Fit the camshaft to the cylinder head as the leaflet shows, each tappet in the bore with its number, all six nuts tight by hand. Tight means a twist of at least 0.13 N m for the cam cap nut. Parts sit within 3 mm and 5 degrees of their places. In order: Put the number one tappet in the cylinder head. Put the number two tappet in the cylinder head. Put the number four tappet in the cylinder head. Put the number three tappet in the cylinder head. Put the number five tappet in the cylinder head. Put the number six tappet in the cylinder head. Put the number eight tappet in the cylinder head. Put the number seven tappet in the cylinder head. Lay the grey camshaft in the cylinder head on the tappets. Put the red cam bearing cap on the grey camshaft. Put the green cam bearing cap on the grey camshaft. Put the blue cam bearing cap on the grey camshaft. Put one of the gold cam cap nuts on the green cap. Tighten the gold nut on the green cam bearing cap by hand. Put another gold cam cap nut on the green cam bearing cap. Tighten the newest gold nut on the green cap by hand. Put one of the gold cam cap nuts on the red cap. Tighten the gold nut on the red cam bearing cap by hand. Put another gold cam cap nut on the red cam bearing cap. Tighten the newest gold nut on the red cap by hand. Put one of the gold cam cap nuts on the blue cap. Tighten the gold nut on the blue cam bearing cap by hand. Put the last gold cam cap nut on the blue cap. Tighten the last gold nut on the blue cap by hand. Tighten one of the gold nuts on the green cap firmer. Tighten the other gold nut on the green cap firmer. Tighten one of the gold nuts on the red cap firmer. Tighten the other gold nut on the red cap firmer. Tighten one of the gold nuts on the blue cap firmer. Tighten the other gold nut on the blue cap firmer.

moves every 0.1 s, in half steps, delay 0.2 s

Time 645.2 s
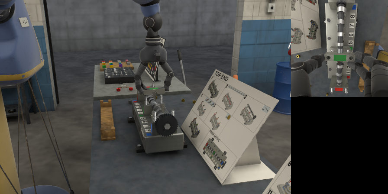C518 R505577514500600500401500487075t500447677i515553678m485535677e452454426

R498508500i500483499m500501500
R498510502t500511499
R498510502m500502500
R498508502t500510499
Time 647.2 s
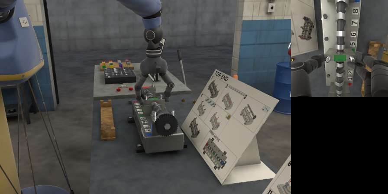C518 R505588514499600500401499487075t500447677i515553678m485534677e455461427

R498496502500500500500t500511499
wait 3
R498498502t500509500i500485499
Rt500504500i500494500
Rt500499500i500501500m500501500
Rt500498500i500502500m500502500
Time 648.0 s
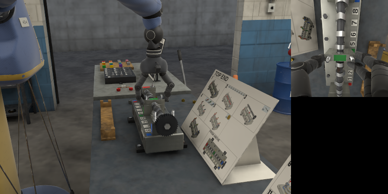C518 R505588514499600500401499487075t500446677i515554678m485534677e455461427

Rt500497500i500503500m500504500
Rt500496500i500503500m500505500
Rt500491500i500510500m500517501
Rt500494500i500507500m500522501
Rt500498500i500503500
Rt500501500i500497500
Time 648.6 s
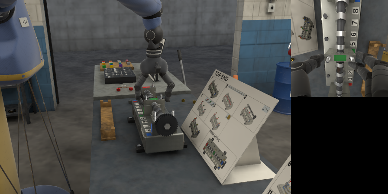C518 R506588514499600500401499487086t500441677i515559678m485540677e455461427

Rt500499500i500498500m500506500
R496482504t500497500i500501500m500506500
R494462508500502498500
R491440528500506498500
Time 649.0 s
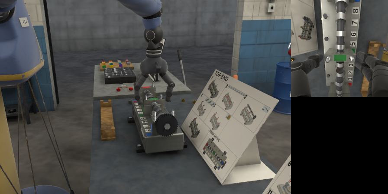C518 R506588514499600500401499487099t500439677i515561678m485559678e455461427

R484430553500512500500t500499500
R478440583500518500500e525468549
R473462601500522500500e538478567
R471484611500524502500e546492577
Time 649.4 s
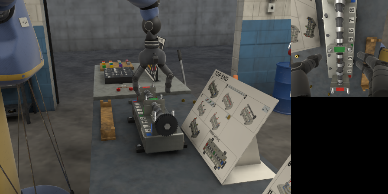C518 R504578519500600501400500492105t500436677i515563678m485563678e455456428

R471498611500524502500e546502575
R471504611500524500500e546508579
R469506611500524500500e546514583
R469506611502524500500e541508585
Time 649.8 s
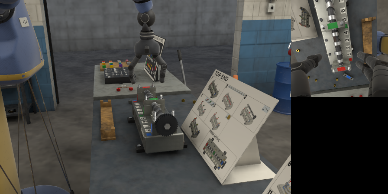C518 R499574541500600500400500509105t500436677i515563678m485563678e464452444

R469506611502524500500e533482597
R469506613502526500500e529478603
R471506613502526500500e529496599
R471516607502524500500e529518593
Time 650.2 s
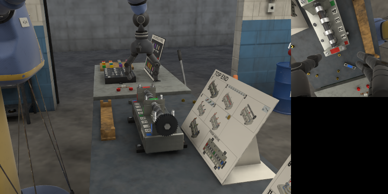C518 R493576564500600500404500527105t500436677i515563678m485563678e473451464

R473526605502522500500
R475546595502522500500
R476566585502518500500
R482584565500514500500
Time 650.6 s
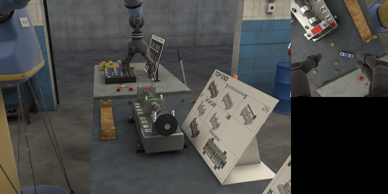C518 R487579587500600500410500544105t500436677i515563678m485563678e479452487

R487596544500510500500e518568556
R493594524
R494580512502502498500
R496560504
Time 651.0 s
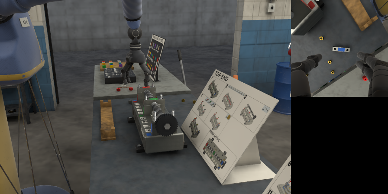C518 R483597601500600499416500554105t500436677i515563678m485563678e483465503

R498542500
R498520500
R498506502
hold
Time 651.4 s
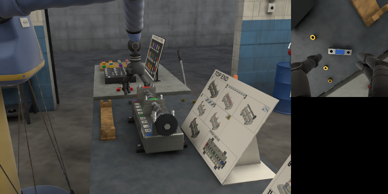C518 R483611603500600500417500555105t500436677i515563678m485563678e485475506

hold
R498498500
hold
hold
R498500500
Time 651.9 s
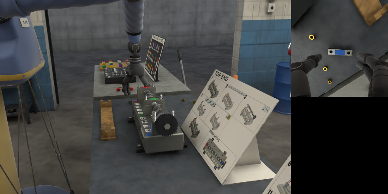C518 R483612603500600500417500555105t500436677i515563678m485563678e485476506

hold
hold
hold
R498510500
R498524500
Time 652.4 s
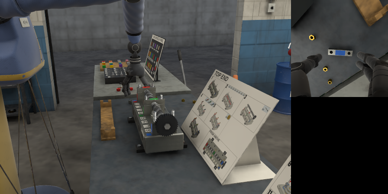C518 R483612603500600500417500555105t500436677i515563678m485563678e485476505

R496534500
R498534500e502524504
R498528500500500500500e502516502
R498518502
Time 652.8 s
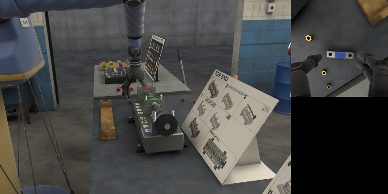C518 R483618602500600500416500555105t500436677i515563678m485563678e485480506

R498508502
hold
hold
Rt500509500i500492500m500492500
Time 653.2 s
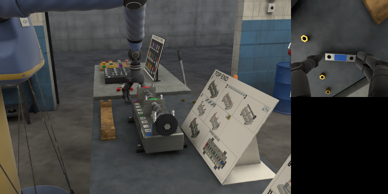C518 R483621602500600500416500555105t500436677i515563678m485563678e486482507

Rt500513500i500488500m500488500
Rt500511500i500488500m500488500
Rt500506500i500501500m500489500
Rt500492500i500503500m500495500
Rt500494500i500499500m500499500
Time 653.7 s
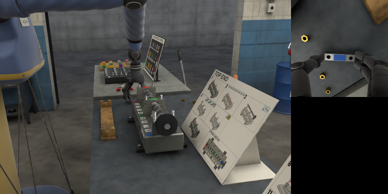C518 R483621602500600500416500555087t500445677i515555678m485554678e486482507

Rt500502500i500491500m500496500
Rt500513499i500486499m500491499
Rt500517499i500485499m500488499
Ri500487499
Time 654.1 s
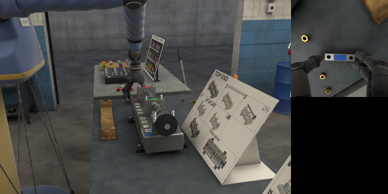C518 R483621602500600500416500555089t500441677i515555678m485549678e486482507

R498488500t500517498i500481498m500490499
R498470500i500480498m500492499
R498442502t500517498i500479498
R498416502t500515499i500481499
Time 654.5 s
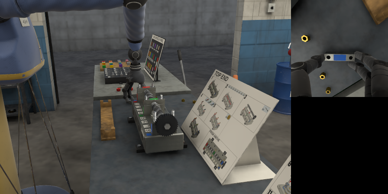C518 R483621602500600500416500555076t500447677i515553678m485537677e486482507

R498398500t500512499i500482499m500501500e492434486
R498392496t500509500i500484499m500503501e489430482
R500392488498498502500t500507500i500485499m500505501e487432472
R503396476498496502500t500506500e485434460
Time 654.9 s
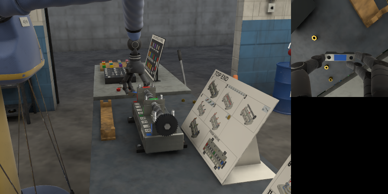C518 R483605602500600501417500555073t500448676i515554678m485532676e485471504

R509404458500492500500t500508499i500483498m500502500e480436447
R514416438500490500500t500512499i500481498m500498499
R516436420498486502500t500515498i500480498m500496499
R519456407498484502500i500480498
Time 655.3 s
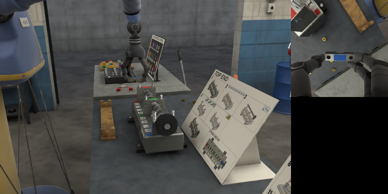C518 R484584597501600501415500552076t500447677i515554678m485536677e481456495

R521474401498484500500e473480407
R521488397498484500500t500513499i500482498e471488407
R521494397498484500500t500511500i500483499m500501501e469494405
R521496397498484500500t500509500i500485499m500503501e467498405
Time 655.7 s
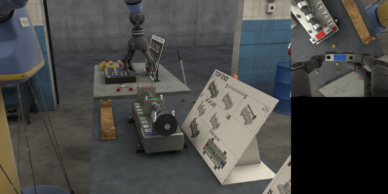C518 R489574577500600501410500543074t500447676i515553678m485533676e476449476

R521496397498482500500t500508500e465500411
R521496397498482500500m500503500e463504413
R521496397498484500500t500510499i500483499m500501500e459504413
R521496397498484498500t500512499i500481499m500499500e458504417
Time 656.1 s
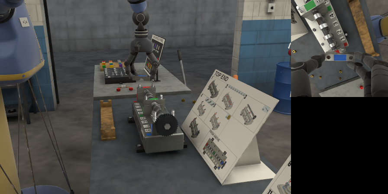C518 R494573555500600501405500531075t500447677i515553678m485534677e468448456

R521496397498484498500t500514498i500480498m500497499e456506421
R521496397498484500500t500514499e456506427
R521496397498484500500i500481498e454508427
R521494399500482500500t500512499i500483498e452508431
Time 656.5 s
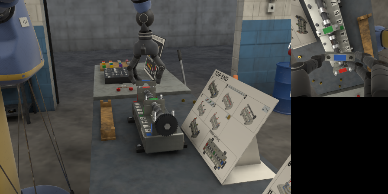C518 R499573533500600501402500519075t500447677i515553678m485535677e459448438

R521496397500482500500t500511499m500501500e452510435
R521496397498484498500i500484499e452510439
R521496397498484498500t500510500e454510445
R521496397498484500500m500501501e454514445
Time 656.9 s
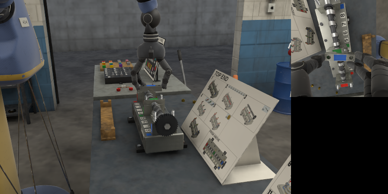C518 R504573510499600501400499506074t500447676i515554678m485533676e449450423

R521496397498484500500i500483499e457512451
R521496399498484498500t500511499i500481498e459512457
R519496409498484498500t500512499m500499500e465514463
R516500422498488500500e473514471
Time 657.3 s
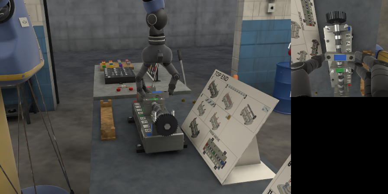C518 R509573488499600501400499494075t500447677i515554678m485535677e438452412

R512506442498492500500e483510482
R507512466498494498500i500482499
R502510484
Rt500511499i500483499
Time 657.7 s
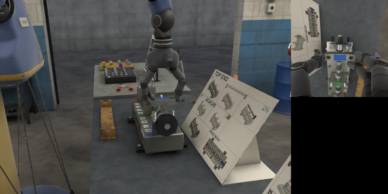C518 R513574471499600501401499485075t500447677i515553678m485534677e432454405

hold
hold
hold
Rt500510499m500501500
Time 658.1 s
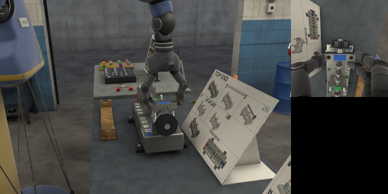C518 R513576468500600500401500483075t500447677i515554678m485534677e431455404

R498494504
hold
Ri500482498
hold
hold
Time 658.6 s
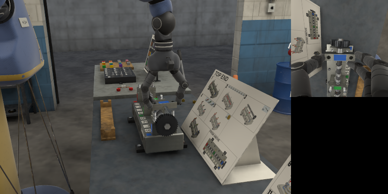C518 R513575469500600500401500483075t500447677i515554678m485535677e431455404

R498498502t500512499i500482498m500499499
R500504502500504500500
R500506502500506500500
R500508502
R498508502
R496508502
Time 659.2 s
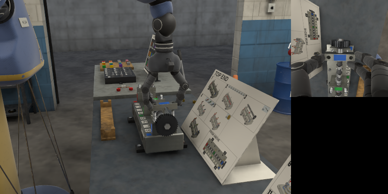C518 R514577469500600500401500486075t500447677i515553678m485534676e432455404

R496506502
R496510502i500484499m500500501
R498496502
hold
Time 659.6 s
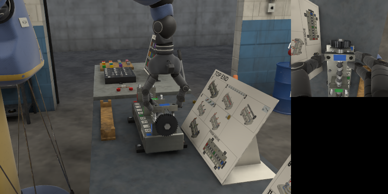C518 R514578469500600500401500486075t500447677i515553678m485534676e432456405

Rt500511499i500482499
hold
R496494502
Rt500510500i500485499m500501500
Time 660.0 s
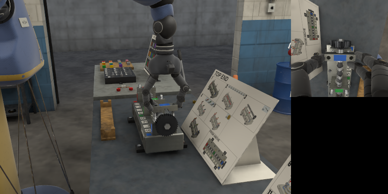C518 R514578469500600500401500486075t500447677i515554678m485534677e432456405

R496498502500504500500t500509500m500502500
R494500502
R496504500i500483499m500501500
R498506502t500512499i500481499m500498500
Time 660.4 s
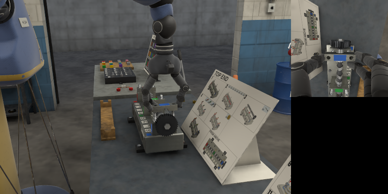C518 R514578469500600500401500487075t500447677i515553678m485534677e432456404

R498506502t500514498i500481498m500497499
R498506502i500481498
R496506502t500513499i500482499
R496508502t500511499i500483498m500501500
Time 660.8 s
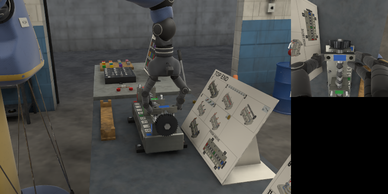C518 R513580469500600500401500488075t500447677i515553678m485534677e433457404

R498508502t500509500i500484499m500502501
R498508502i500485499m500503501
R498506502t500508500
R498506502t500510499i500482498m500501500
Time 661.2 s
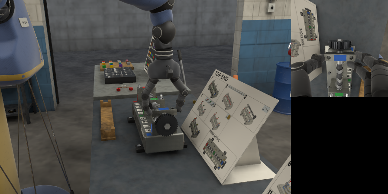C518 R513583468500600500401500488074t500447676i515554678m485533677e433458404

R498506502t500512499i500481498m500499499
R498506502t500513499m500498499
R496506502
R496506502m500499500
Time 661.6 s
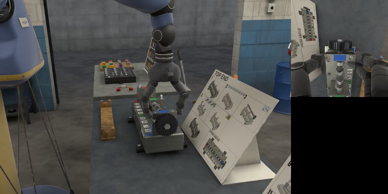C518 R513585469500600501401500488075t500447677i515553678m485535677e433459405

R498508502t500512499
R498508502i500483498
R498506502
R498504502t500511499m500501500
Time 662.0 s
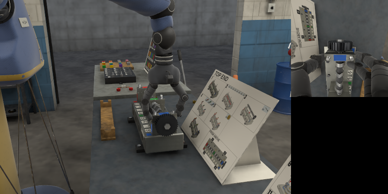C518 R513587469500600501401500488074t500447677i515553678m485533676e434460405

Ri500484499
Rt500510499
R498496502
hold
hold
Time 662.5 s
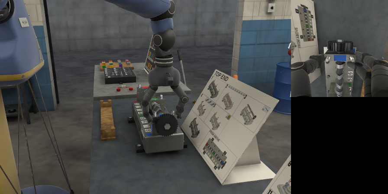C518 R513588469500600500401500488075t500447676i515553678m485534676e434461405

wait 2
Rt500506500i500491500
R498498502t500501500i500499500
Rt500499500i500501500m500501500
Rt500497500i500502500m500503500
Rt500496500i500503500m500505500
Rt500493500i500507500m500512501
Rt500493500i500509500m500522501
Rt500497500i500505500m500520501
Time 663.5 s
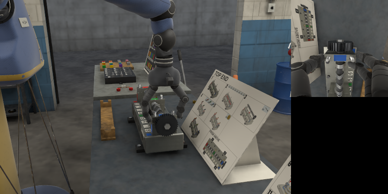C518 R513589469500600500401500488082t500443677i515557678m485537676e434461405

Ri500499500
hold
R498488502i500497500
R496470504
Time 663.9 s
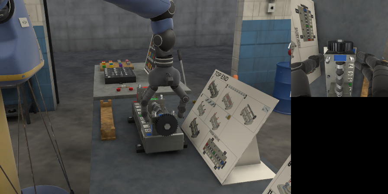C518 R513589469500600501401500488099t500439677i515562678m485558678e434461405

R494448514498492500500t500509500i500493500m500492500
R491432534498478500500t500512500i500488500m500487500
R490436564500460500500i500488500m500487500e517464526
R485462590500442500500t500507500i500488500m500488500e533464541
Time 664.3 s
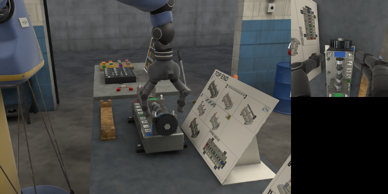C518 R513581470500600500401500483091t500443677i515557678m485555678e433459405

R481482609498428500500t500511500i500488500m500488500
R481490615498424500500t500511500i500488500m500488500
R481490617500424500500t500512500i500488500m500488500e550476563
R479490615502426500500t500512500i500488500m500488500e548474567
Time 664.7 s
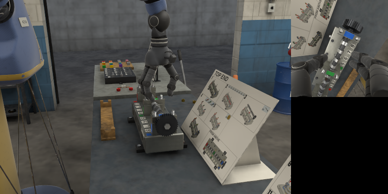C518 R510574490500600499418500442064t500456677i515543678m485540678e439451413

R479488615500426500500t500512500i500488500m500489500
R479488615500424500500t500512500i500489500m500496500
R481488617500424500500t500505500i500495500m500496500
R481488615502426500500t500501500i500499500m500500501e542478581
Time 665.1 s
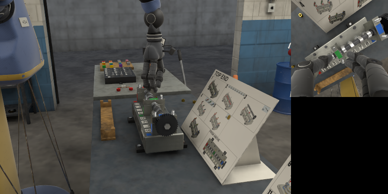C518 R506573514500600499461499408035t500470677i515529678m485527678e450445428

R481490615502426500500t500504498i500497499m500495499e541478585
R479488615502424500500t500502500i500498500m500498500e537476587
R479488615500424500500t500504499i500497499m500497499
R479488615500426500500t500509497i500493498m500494498
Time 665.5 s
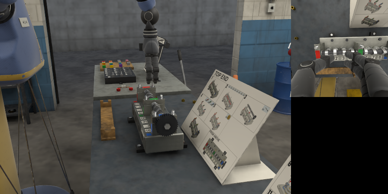C518 R503571538500600499516499401027t500475676i515524678m485524678e460439446

R481494615500426500500t500501500i500499500m500499500
R481504613502426500500t500504499i500496499m500496499e529492597
R483528599502434500500t500495502i500503501m500502501e531508591
R486562576502450500500i500502501m500502501e534534577
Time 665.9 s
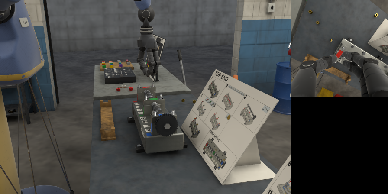C518 R499570562500600499566499424018t500480675i515520677m485521677e467434467

R491592550502466500500e538560559
R495608528502482500500t500498501e535572541
R496612514502492500500
R496610504
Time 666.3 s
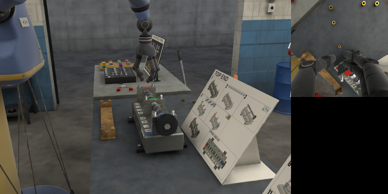C518 R497585577500600499587500451023t500477676i515522678m485522678e474439485

R496600500500500498500
R498584498
R498564500
R498544500
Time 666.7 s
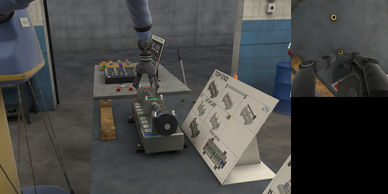C518 R497608578499600499588500453024t500476677i515522678m485522678e480454491

R498526500
hold
hold
hold
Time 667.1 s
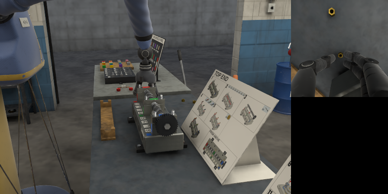C518 R496616578500600500588500453024t500476677i515522678m485522678e482462493

R498500502
R496504502500502500500
R496508502500504500500
R496508502500504500500
R496508502500504500500
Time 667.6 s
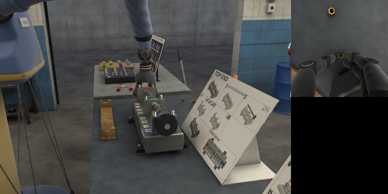C518 R496617578500600500588500452024t500476677i515522678m485522678e482463493

R496508502
R496510502
R496510502
R498510502
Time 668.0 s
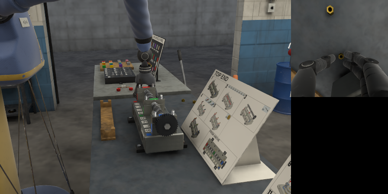C518 R496619578500600500587500450024t500476677i515522678m485522678e483465493

R498508502
R498508502
R498508502
R498508502
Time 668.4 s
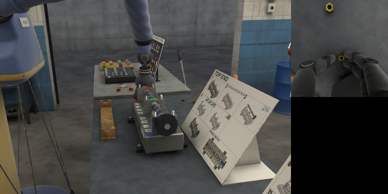C518 R496622578500600500587500450024t500476677i515522678m485522678e483467493

R498498502
hold
hold
hold
